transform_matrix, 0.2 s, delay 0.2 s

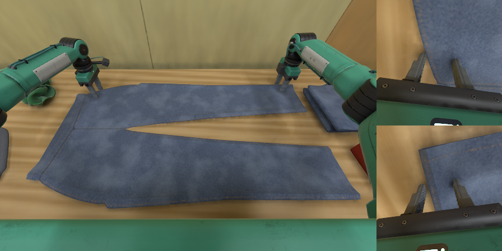R 782 -449 814, -1 -1 -100, -100 1 1, 50. L 741 429 815, 0 0 -100, -100 0 0, 50. Base. Head 0 52. Camera 130 0 1338, 61 0 -79, 0 -100 0
right matrix: -0.005 -1.000 -0.006 0.782 -1.000 0.005 -0.008 -0.449 0.008 0.006 -1.000 0.814; gripper: 0.050
left matrix: 0.003 -1.000 -0.005 0.741 -1.000 -0.003 0.004 0.429 -0.004 0.004 -1.000 0.815; gripper: 0.050
base: 0.000 0.000 0.000
head: -0.001 0.907

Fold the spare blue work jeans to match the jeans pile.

right matrix: -0.005 -1.000 -0.001 0.773 -1.000 0.005 -0.008 -0.449 0.008 0.001 -1.000 0.812; gripper: 0.044
left matrix: 0.003 -1.000 0.001 0.731 -1.000 -0.003 0.003 0.429 -0.003 -0.001 -1.000 0.811; gripper: 0.043
head: -0.003 0.907
